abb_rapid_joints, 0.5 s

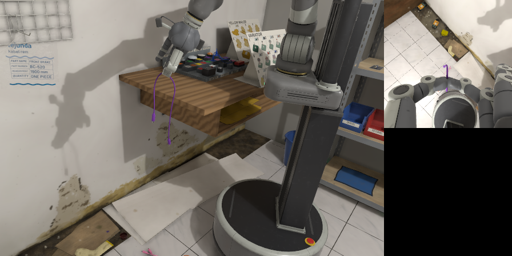R joints -77 18 -34 107 -22 45 113, 506 381 1072, 43 4 -90, 29 -95 9, 0, tips 0 -12 159, 30 105 172, 0 6 161, -30 95 176. Torso joints 753. Base. Camera 218 1287 1351, 18 -87 -45, -97 -23 7
MoveAbsJ [-77.3,18.2,-34.1,107.0,-21.6,44.9,113.5], vmax, fine, tool0;
g_MoveTo 0.0;
Set_thumb [0.0,-12.1,158.6];
Set_index [30.3,105.5,171.9];
Set_middle [0.0,6.2,161.4];
Set_ring [-30.3,94.6,176.2];
Set_torso [752.7];
Set_base [0.0,0.0,0.0];

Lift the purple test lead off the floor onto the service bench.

MoveAbsJ [-77.4,18.2,-34.1,107.0,-21.6,45.0,113.5], vmax, fine, tool0;
Set_thumb [0.0,-2.4,152.6];
Set_index [30.3,108.6,169.7];
Set_middle [0.0,-9.9,150.5];
Set_ring [-30.3,94.8,176.3];
